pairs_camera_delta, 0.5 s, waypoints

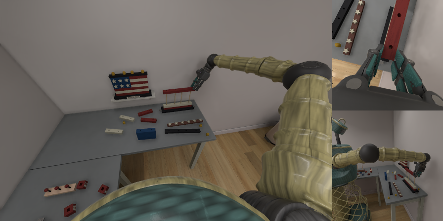R 241 -198 927, -42 71 57, -18 -68 71, 30. Base. Head -12 44. Camera 726, 0 -72 -69

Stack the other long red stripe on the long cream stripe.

position x=+0 y=+45 z=+44 rotation rx=+0.0 ry=-0.2 rz=+0.2 grip=-30 | base forward=+0 left=+0 turn_left=+0.0
